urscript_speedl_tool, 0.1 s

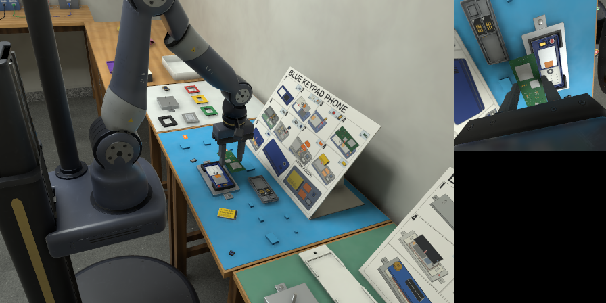R 51 605 886, 1 100 1, -91 1 -41, 47. Base. Camera 1460, 4 55 84, 100 -7 0

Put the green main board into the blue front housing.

speedl(in_tool([0.045, 0.130, 0.075, 0.02, -0.01, 0.10]), a=5)
rq_move(149)
set_base([0.000, 0.000, 0.00])
